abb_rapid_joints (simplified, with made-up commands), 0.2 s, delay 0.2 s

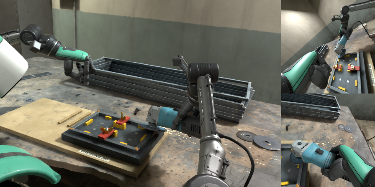R joints 103 45 -54 83 74 -92 56, 669 -207 131, -18 40 -90, 92 -25 -29, 39, tips 20 21 124, 21 78 126, 4 70 126, -12 67 121, -27 86 110. L joints 137 64 -90 114 99 -49 12, 583 111 215, 24 -24 -94, -69 64 -34, 0, tips 21 -44 80, 18 -45 124, 6 -44 74, -10 -40 66, -23 -38 60. Torso joints 75. Base. Camera 6 -509 500, 77 53 -35, 59 -80 7
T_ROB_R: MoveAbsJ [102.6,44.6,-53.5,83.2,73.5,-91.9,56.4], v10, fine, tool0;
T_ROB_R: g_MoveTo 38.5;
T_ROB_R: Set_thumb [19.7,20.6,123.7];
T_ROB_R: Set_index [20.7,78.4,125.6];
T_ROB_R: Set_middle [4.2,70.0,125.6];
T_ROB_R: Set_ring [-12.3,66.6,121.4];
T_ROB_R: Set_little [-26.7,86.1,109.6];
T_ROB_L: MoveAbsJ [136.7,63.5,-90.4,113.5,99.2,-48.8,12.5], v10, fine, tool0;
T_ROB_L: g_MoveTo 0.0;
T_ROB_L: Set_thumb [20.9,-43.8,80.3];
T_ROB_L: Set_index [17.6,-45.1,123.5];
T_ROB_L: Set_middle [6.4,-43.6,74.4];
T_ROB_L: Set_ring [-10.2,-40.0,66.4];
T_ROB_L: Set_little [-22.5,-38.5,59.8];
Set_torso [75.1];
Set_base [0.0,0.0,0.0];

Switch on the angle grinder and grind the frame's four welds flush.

T_ROB_R: MoveAbsJ [102.8,44.8,-53.3,83.7,73.8,-92.4,56.7], v30, fine, tool0;
T_ROB_R: g_MoveTo 23.8;
T_ROB_R: Set_thumb [21.3,64.1,104.9];
T_ROB_R: Set_index [20.4,49.0,117.5];
T_ROB_R: Set_middle [4.8,56.5,120.4];
T_ROB_R: Set_ring [-11.5,63.5,120.1];
T_ROB_R: Set_little [-26.7,84.1,109.6];
T_ROB_L: MoveAbsJ [136.8,63.8,-90.4,113.8,99.1,-48.8,12.5], v10, fine, tool0;
T_ROB_L: Set_thumb [21.0,-44.3,79.9];
T_ROB_L: Set_index [16.9,-46.8,123.9];
T_ROB_L: Set_middle [6.4,-43.7,74.3];
T_ROB_L: Set_ring [-10.3,-39.5,66.8];
